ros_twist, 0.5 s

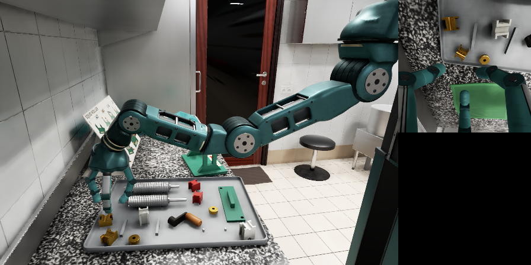R 698 189 975, 3 14 -99, -98 21 0, 54, tips 0 -44 152, 27 15 152, -27 15 152. Base. Camera 393 691 1358, 14 -93 -33, -99 -15 1

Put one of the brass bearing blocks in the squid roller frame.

twist: {linear: {x: 0.001, y: 0.000, z: -0.088}, angular: {x: 0.00, y: 0.00, z: 0.00}}
gripper: {position: 0.055}
thumb: {thumb_x: 0.000, thumb_y: 0.000, thumb_z: 0.000}
index: {index_x: 0.000, index_y: 0.000, index_z: 0.000}
middle: {middle_x: 0.000, middle_y: 0.000, middle_z: 0.000}
cmd_vel: {linear: {x: 0.000, y: 0.000}, angular: {z: 0.000}}
